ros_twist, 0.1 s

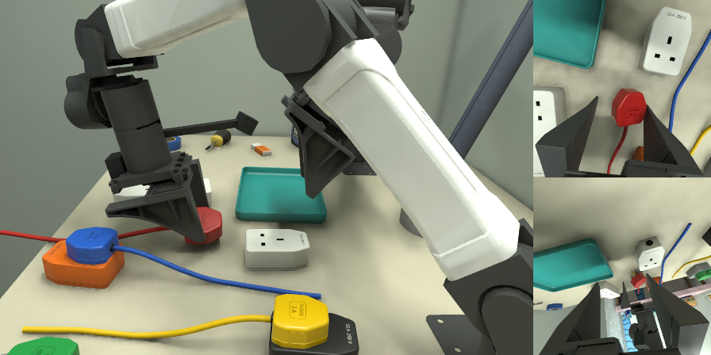R 199 28 84, 57 4 -82, 4 100 8, 75. L 347 51 34, -23 2 -97, -1 100 2, 74. Camera 291 553 307, -5 -92 -38, -100 4 4

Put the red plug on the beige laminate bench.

right_twist: {linear: {x: 0.000, y: 0.000, z: 0.000}, angular: {x: 0.00, y: 0.00, z: 0.00}}
right_gripper: {position: 0.075}
left_twist: {linear: {x: 0.000, y: -0.021, z: 0.001}, angular: {x: 0.00, y: 0.00, z: 0.00}}
left_gripper: {position: 0.074}
